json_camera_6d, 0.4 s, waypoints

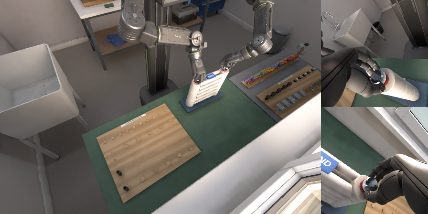R 198 -152 827, -2 54 84, 41 77 -48, 25, tips 11 19 105, 20 58 105, 5 56 106, -9 36 47, -18 35 42. L 376 -228 883, -3 54 84, 97 20 -10, 25, tips 13 -21 105, 20 -59 106, 5 -58 106, -8 -36 47, -18 -35 42. Base. Camera 1642, 2 -54 -84
{"right": {"position": [0.198, -0.152, 0.827], "rotation": [0.911, -0.335, 0.239, 0.411, 0.774, -0.482], "gripper": 0.025, "thumb": [0.011, 0.019, 0.105], "index": [0.020, 0.058, 0.105], "middle": [0.005, 0.056, 0.106], "ring": [-0.009, 0.036, 0.047], "little": [-0.018, 0.035, 0.042]}, "left": {"position": [0.376, -0.228, 0.883], "rotation": [0.222, -0.815, 0.535, 0.974, 0.203, -0.096], "gripper": 0.025, "thumb": [0.013, -0.021, 0.105], "index": [0.020, -0.059, 0.106], "middle": [0.005, -0.058, 0.106], "ring": [-0.008, -0.036, 0.047], "little": [-0.018, -0.035, 0.042]}, "base": [0.000, 0.000, 0.000]}

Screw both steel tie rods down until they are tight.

{"right": {"position": [0.199, -0.153, 0.828], "rotation": [0.338, -0.787, 0.516, 0.941, 0.301, -0.157], "gripper": 0.034, "thumb": [0.012, 0.014, 0.105], "index": [0.020, 0.063, 0.105], "middle": [0.005, 0.061, 0.106], "ring": [-0.009, 0.036, 0.046], "little": [-0.018, 0.035, 0.042]}, "left": {"position": [0.378, -0.230, 0.883], "rotation": [-0.543, -0.712, 0.446, 0.840, -0.447, 0.309], "gripper": 0.034, "thumb": [0.013, -0.016, 0.103], "index": [0.020, -0.064, 0.105], "middle": [0.005, -0.063, 0.105], "ring": [-0.008, -0.035, 0.047], "little": [-0.018, -0.035, 0.042]}, "base": [0.000, 0.000, 0.000]}
